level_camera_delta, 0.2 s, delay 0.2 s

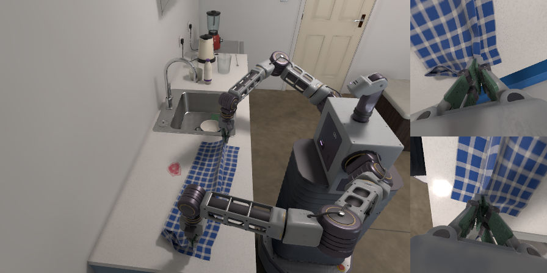R 110 855 1023, 0 100 0, -97 0 22, 3. L -40 855 454, 1 100 0, 96 -1 -29, 3. Camera 1844, 0 64 77, 100 0 0

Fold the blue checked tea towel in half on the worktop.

R500500500500500500502 L500500500500500500503
